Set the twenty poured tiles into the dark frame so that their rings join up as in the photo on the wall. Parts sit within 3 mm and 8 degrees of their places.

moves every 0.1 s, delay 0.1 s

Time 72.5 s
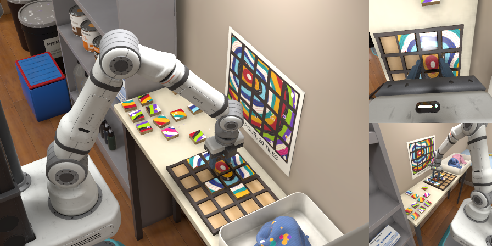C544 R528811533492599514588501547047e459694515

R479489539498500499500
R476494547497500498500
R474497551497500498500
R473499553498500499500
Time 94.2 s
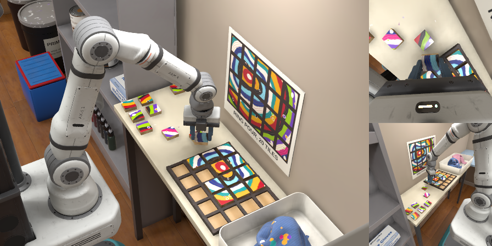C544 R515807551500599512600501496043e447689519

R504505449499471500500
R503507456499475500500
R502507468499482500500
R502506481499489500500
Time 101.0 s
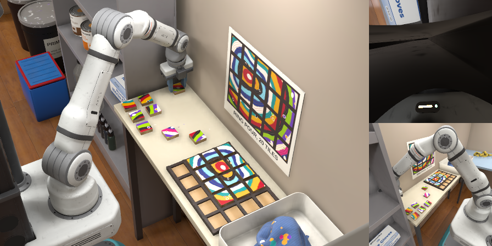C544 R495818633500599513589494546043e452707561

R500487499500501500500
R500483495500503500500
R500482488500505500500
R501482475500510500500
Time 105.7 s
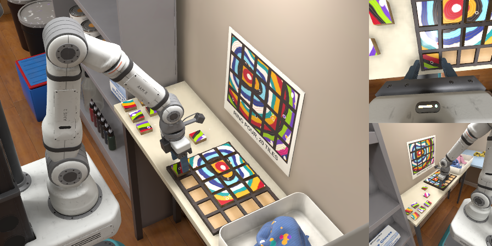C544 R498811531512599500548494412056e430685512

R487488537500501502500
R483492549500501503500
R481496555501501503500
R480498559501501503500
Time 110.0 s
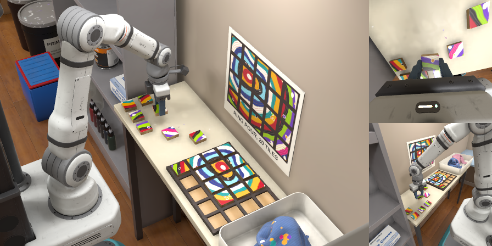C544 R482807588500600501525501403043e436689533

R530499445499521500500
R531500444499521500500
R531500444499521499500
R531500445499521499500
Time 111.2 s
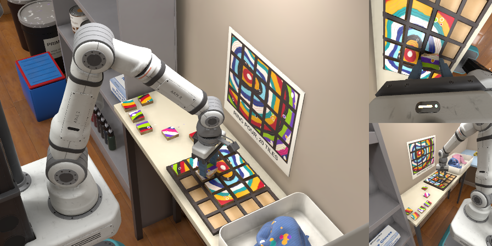C544 R522807514499600501433500425043e449689510

R531503445499521499500
R529505449499519499500
R525507457499516500500
R519508468499512500500
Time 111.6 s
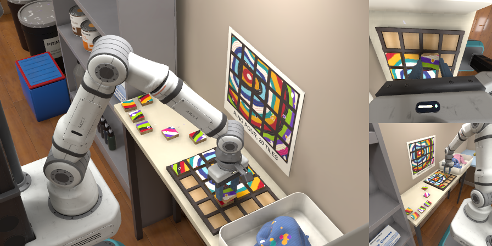C544 R532808494500600501417500445043e457692504

R512507481499507500500
R505504492499503499500
R502502497
hold
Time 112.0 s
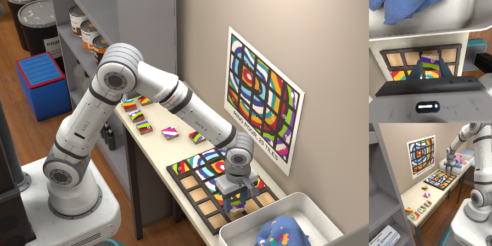C544 R537811487500600500412500453043e463695500

hold
hold
R500505500
R500511500501501501500
R500512500
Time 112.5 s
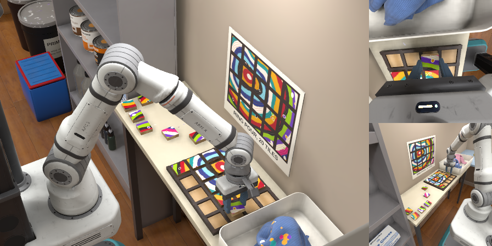C544 R537813487500600500412500453043e464696500

R500510500500500500500
R500507500
R500505500
hold
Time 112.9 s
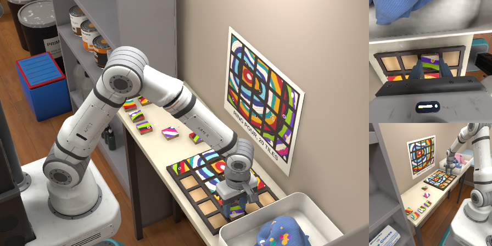C544 R537816487499600500412500453043e466697499

hold
hold
R500500500500500500513
hold
hold
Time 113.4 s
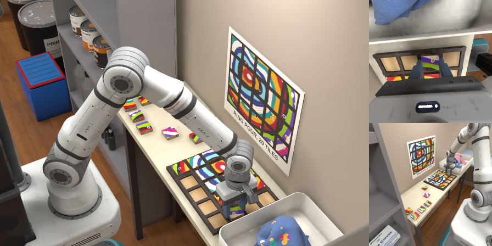C544 R537817486500600500412500453046e466697499

hold
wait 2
R500499500
R500494500
R500488501
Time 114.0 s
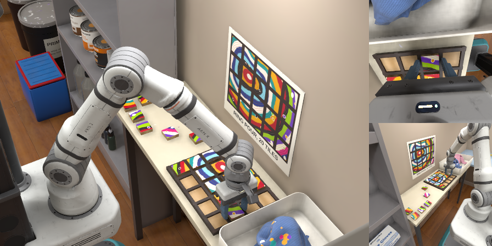C544 R537817487499600500412500453056e466697499

R498485504
R495484509
R488485521
R481487533
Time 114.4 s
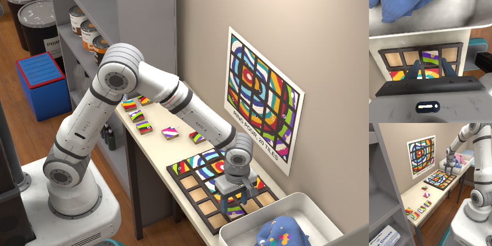C544 R536811488500600500412500453056e462695501

R475491542501500501500
R472496548
R471499550501499500500
R470499551501499500500
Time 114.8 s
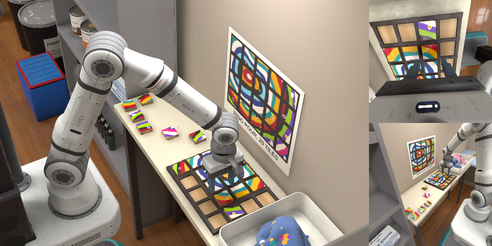C544 R525807509499600500412499453056e450690509

R470499551502500501500
R471500551502500501500
R471501551
R471500551501499501500
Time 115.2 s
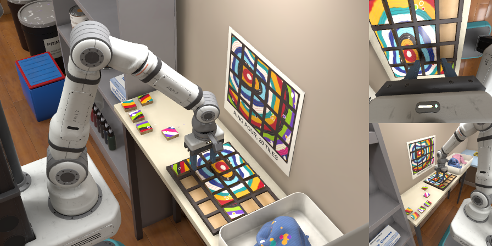C544 R514807528499600501412500452056e444688514

R471500552502499501500
R471500552
R471502551502500501500
R472505549
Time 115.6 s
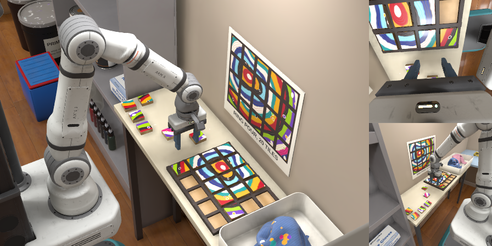C544 R501807550498600502413500451056e438687519

R475508544
R479509537
R487508524
R494506512
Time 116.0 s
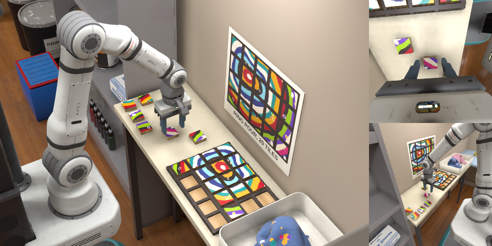C544 R490810571498600503413499451056e438688526

R498503504
R499501502501499501500
hold
R501500500501500500500
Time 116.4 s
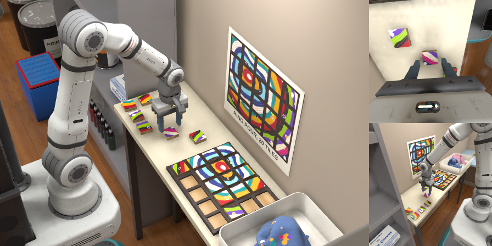C544 R489811573497600504413499451056e439688527

hold
hold
R500507500
R500513500
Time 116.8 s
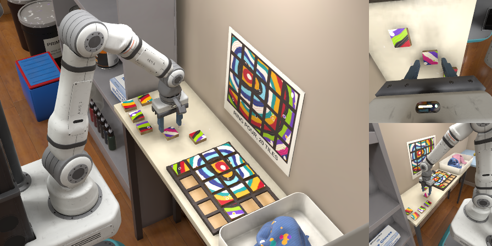C544 R489811573497600504413500451056e439688527

R500514500
R500512500
R499509500
R500506500
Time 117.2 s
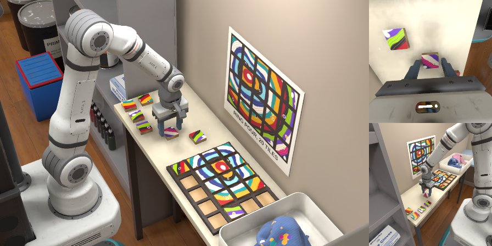C544 R489817573497600504413499451056e442689529

hold
hold
hold
R500500500500501500479
hold
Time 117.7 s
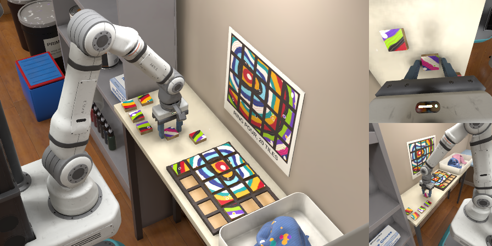C544 R489819573497600504413500451056e443690530

hold
hold
hold
hold
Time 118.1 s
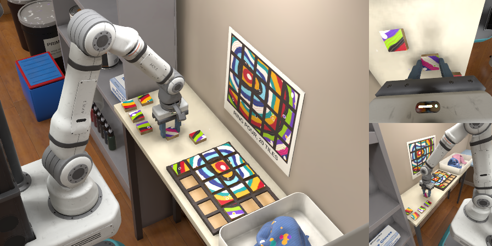C544 R489819573497600504412500452044e443690530

R500496500
R500489500
R500484498500498500500
R502481495500495500500
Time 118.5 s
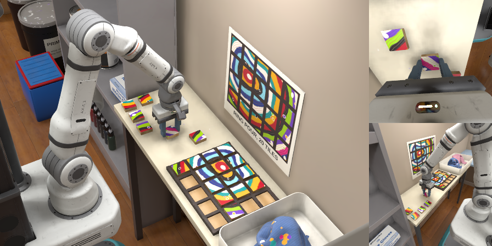C544 R489816572497600504413500452043e440689528

R505481489500489500500
R508483479499480500500
R511488471499472500500
R514493465500466500500
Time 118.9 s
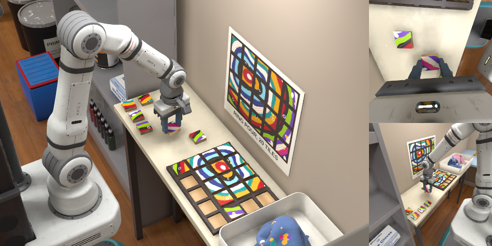C544 R491809567496600504422500437043e437687524

R515497461500462500500
R516499460499461500500
R516500461499461500500
R516500461499461500500
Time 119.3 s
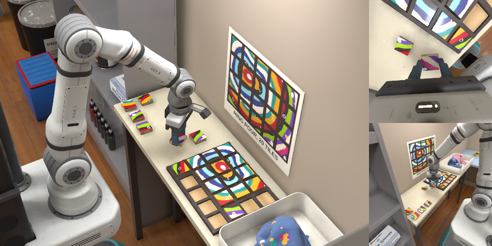C544 R497807551495600502466500406043e437686518

R516500460499461500500
R516500461500461500500
R516500461500461500500
R515500460499461500500
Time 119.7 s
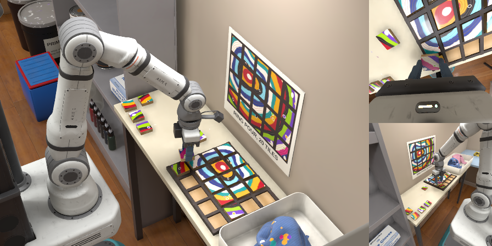C544 R505807532494600500530501405043e440687514

R515500460499461500500
R516500461499461499500
R516500461500461499500
R516500461500461500500
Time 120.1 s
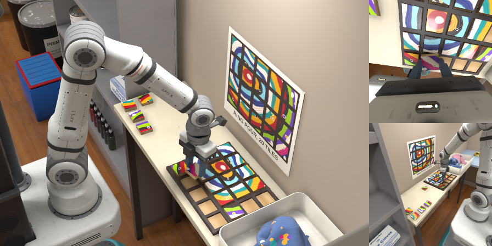C544 R511807515496600497578501437043e442687510

R516500461499461500500
R516500461499461499500
R516501460500461499500
R517503460500461500500
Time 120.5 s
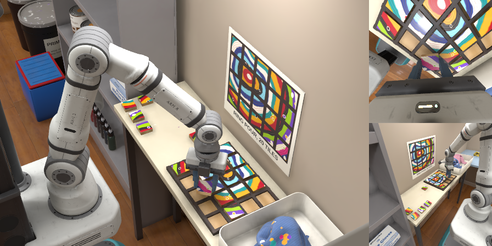C544 R517807500498600496599501483043e445688507

R516505464499464500500
R513507470499469499500
R509507478500477499500
R505506487500487500500
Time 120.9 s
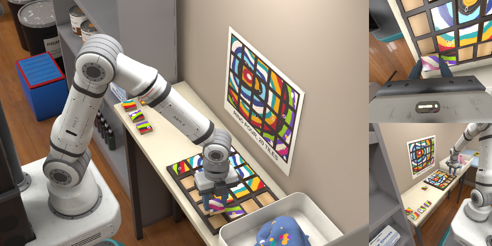C544 R523809484501600496594501535043e451690501

R502504494500494500500
hold
hold
hold
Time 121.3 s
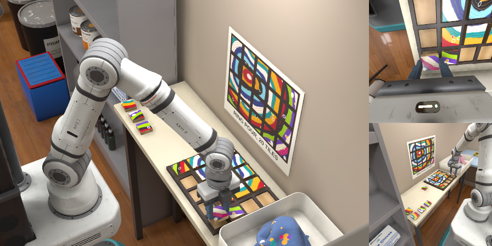C544 R524811481502600497588500547043e453691499

R500506500
R500511499
R500512499499500501500
R500510499
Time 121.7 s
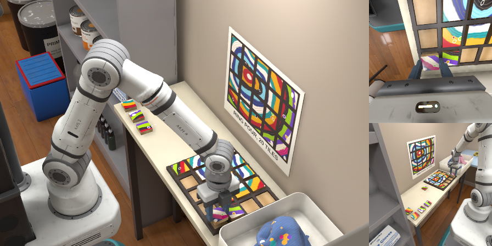C544 R524813480501600497588500547043e455692499

R500508500
R500505500
R500502500
hold
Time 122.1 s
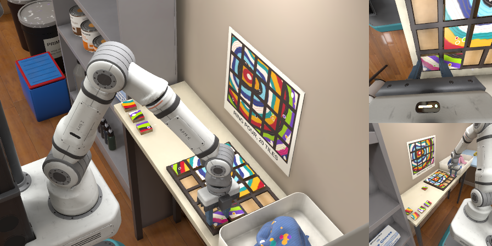C544 R524817480501600496588501547043e458693498

hold
R500500500501500500510
R500500500501500500504
R500497500
R500492500
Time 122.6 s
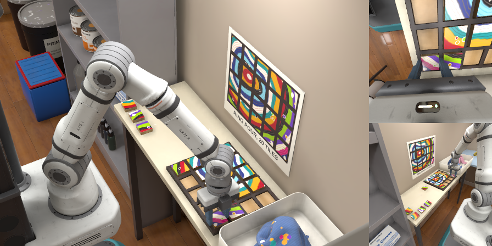C544 R524817480501600497588501547047e457693498

R498487502
R496484506
R491484515
R485486526501500501500
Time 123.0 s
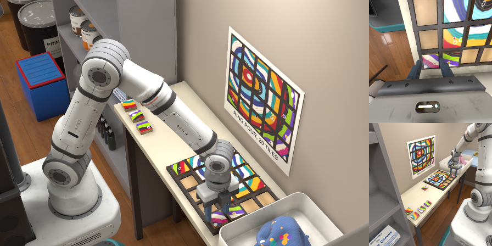C544 R523811482501600497588501547047e452691501

R479489537
R474494545502501501500
R471497549503501501500
R470499550503501501500
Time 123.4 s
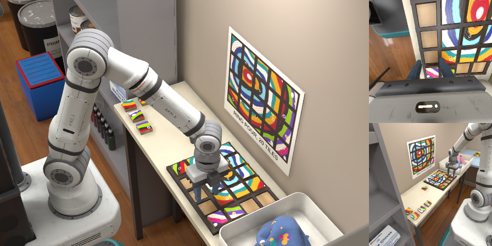C544 R514807499500600498589501546047e441687507

R470500551503500502500
R471501551503500502500
R471501551503501501500
R470500551503501501500
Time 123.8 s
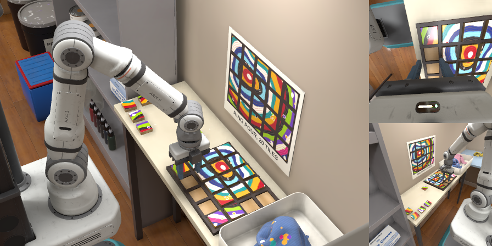C544 R503807518498600501589501546047e434685510

R470500551503501502500
R471500551503501502500
R471500551503501501500
R471499551503501501500
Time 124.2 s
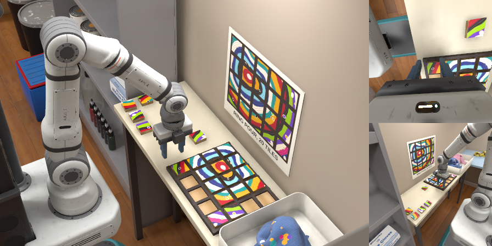C544 R490807541497600504589501545047e428685513

R471500551504500502500
R471500551504500502500
R471500551503501502500
R471499552503501502500
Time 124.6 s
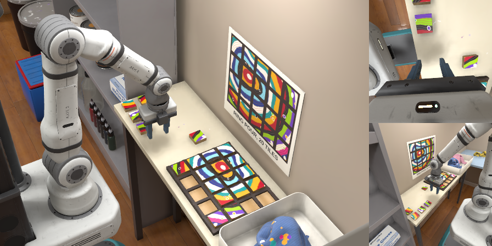C544 R478807562496600507590501544047e426685516

R471500552503501501500
R471500551503501501500
R471501552504501502500
R471503552
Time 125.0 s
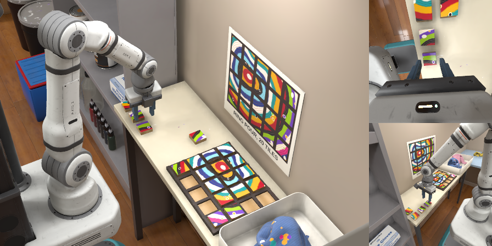C544 R464807587494599511590500543047e427686525

R473505548503500501500
R477508541503500501500
R483508530
R490507519502501501500
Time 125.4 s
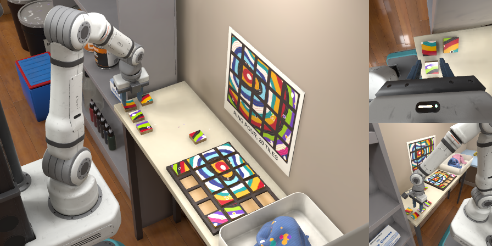C544 R454809604493599514590500543047e428688534

R496505509
R499502503
hold
hold
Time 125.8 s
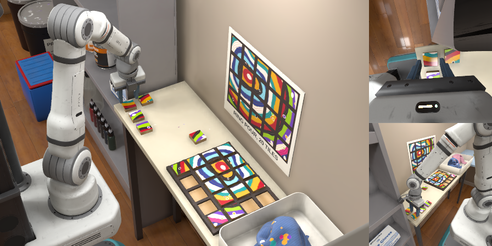C544 R451811610493599515591500542047e429689538

hold
R500506500500500500509
R500513500
R500515500
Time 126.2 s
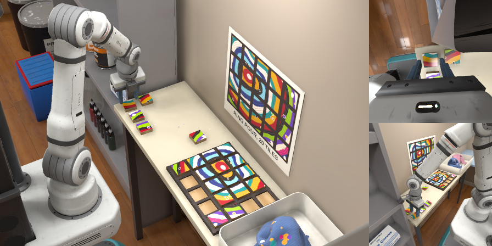C544 R451814610493599515591500542051e430690539

R500512499
R500508499
R500506500500499501500
hold
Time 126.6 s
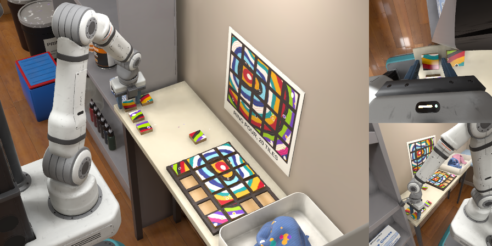C544 R451818609492599515591501542056e431691542

R500500500500500500500
hold
hold
R500500500500500500479
hold
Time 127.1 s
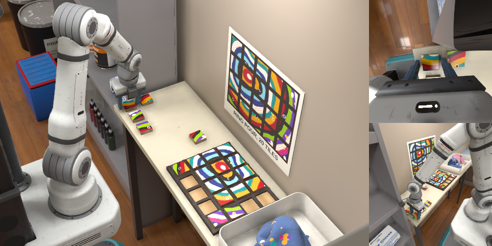C544 R451818609492599515591501542056e431691542

hold
hold
hold
hold
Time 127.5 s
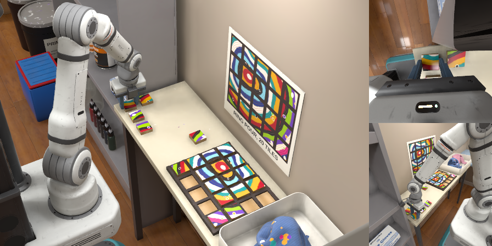C544 R451818609492599515591501542043e431691542

R500499500
R500493500
R501487500
R503483496500502500500
R506482489499505500500
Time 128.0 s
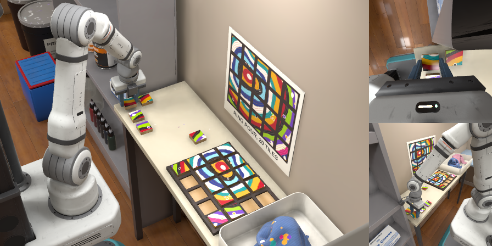C544 R452815609492599515591501542043e430690540

R513482477499511500500
R520485465500517500500
R527490454500521500500
R531495448499524500500
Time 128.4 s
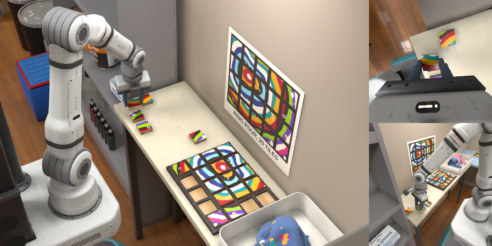C544 R458807598495599516597501524043e428687530

R532499446499526500500
R533500445499526499500
R533500444499526499500
R533501444499527499500
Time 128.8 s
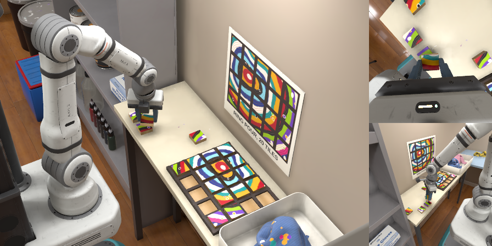C544 R472807574501599517599501486043e424684517

R532501445499527500500
R532501445499526500500
R533500445498526499500
R534500445498527499500
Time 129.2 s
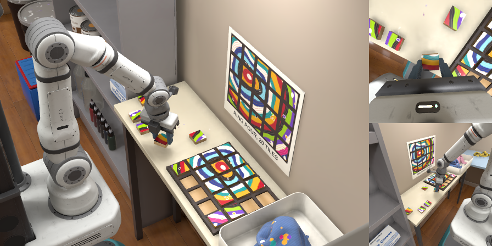C544 R486807550507599516586502449043e421684511

R534502445499527500500
R533504446499525500500
R529506452499522499500
R523507461499519499500
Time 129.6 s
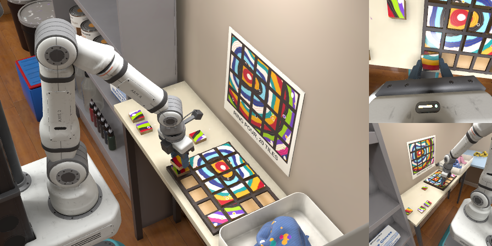C544 R499808527512599511561502421043e425684510

R515506474499512500500
R509504487499506500500
R504503495
hold
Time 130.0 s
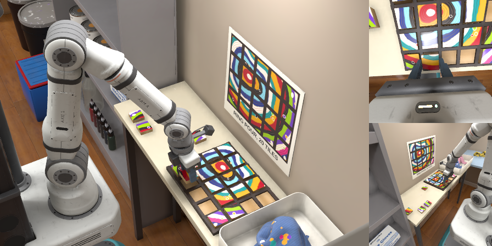C544 R505810517514599509548501412043e431685509

hold
hold
R499505500500501500500
R499510500
R500511501
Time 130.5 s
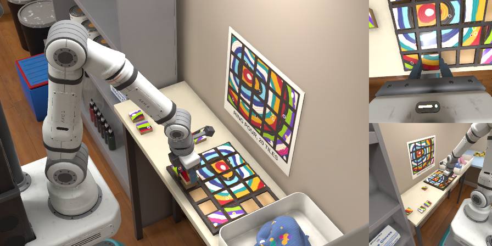C544 R505811517514599508547501412043e432685509

R500510501
R500507500500500499500
R500504500
R500502500
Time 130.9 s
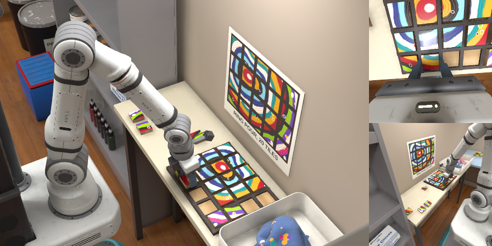C544 R505815517514599508547501412043e436686509

hold
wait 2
R500500500500500500510
R500500500500500500504
R500497500
